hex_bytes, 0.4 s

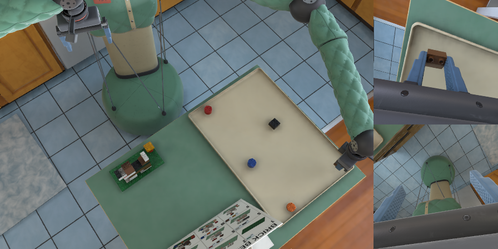R -316 886 660, 0 100 0, -97 0 -22, 110. L 527 1269 399, 1 100 0, -73 0 -68, 31. Camera 1335, -3 91 40, 100 3 0

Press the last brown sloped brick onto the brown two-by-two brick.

80280380180080080000051BB346A380E7F5833FFF
